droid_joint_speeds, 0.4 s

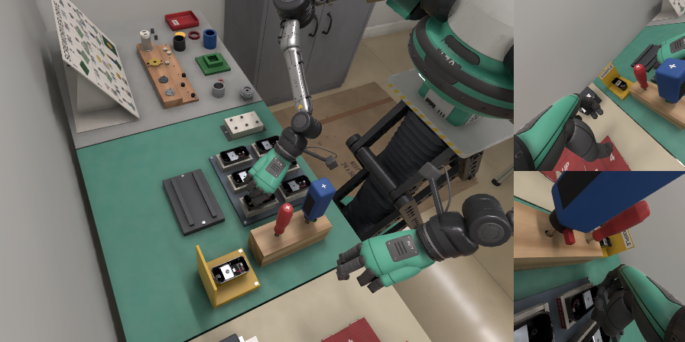R joints 64 35 -99 102 14 -56 52, 490 -48 842, 24 -24 -94, 80 60 5, 0, tips 17 35 106, 19 54 108, 7 45 64, -10 43 57, -22 41 52. L joints 109 82 -122 128 57 -46 45, 439 247 998, -1 -3 -100, -97 26 0, 54, tips 15 -12 124, 23 -81 125, 6 -81 126, -10 -40 66, -21 -40 59. Torso joints 348. Base. Camera 775 337 1584, -35 -49 -80, -89 45 11

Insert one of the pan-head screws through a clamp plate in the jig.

[-0.01, -0.01, 0.00, -0.05, 0.04, 0.05, -0.02, 1.00, 0.000, 0.000, 0.000, 0.000, 0.000, 0.000, 0.000, 0.000, 0.000, 0.000, 0.000, 0.000, 0.000, 0.000, 0.000, 0.00, 0.00, 0.00, 0.00, 0.00, 0.00, 0.00, 0.44, 0.000, 0.000, 0.000, 0.000, 0.000, 0.000, 0.000, 0.000, 0.000, 0.000, 0.000, 0.000, 0.000, 0.000, 0.000, 0.000, 0.000, 0.000, 0.000]
